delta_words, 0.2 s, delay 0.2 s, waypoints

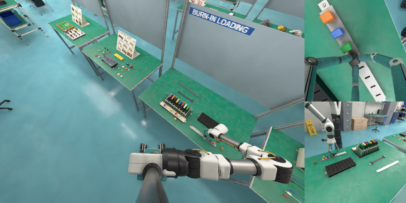R 561 1157 203, 1 100 0, -98 1 20, 14, tips 0 -14 199, 12 7 199, -11 7 199. Base. Camera 1198, -1 88 48, 100 1 0

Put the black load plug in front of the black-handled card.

R right 0 open 2t500521492i474486488m527483487 B500500500
